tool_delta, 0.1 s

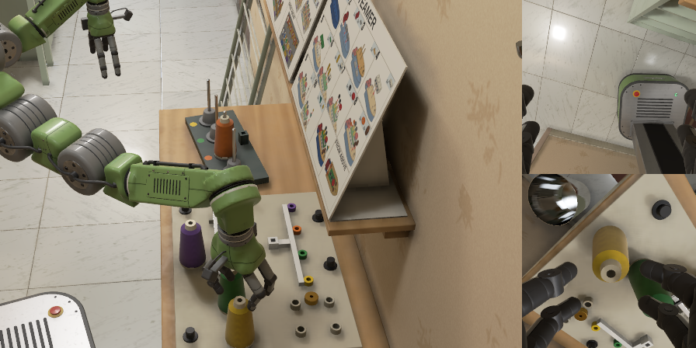R -23 996 936, 5 99 9, -84 -1 54, 54, tips 18 -35 146, 18 35 146, -18 35 147, -18 -35 147. L -423 1016 1822, 0 100 0, 38 0 -92, 126, tips 18 74 147, 18 -74 147, -18 -74 147, -18 74 147. Base. Camera 1144, 1 61 79, 100 -1 0

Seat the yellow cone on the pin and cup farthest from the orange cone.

R502501514500499500501i500501500m500500500r500500500 L500500500500500500500 B500500500
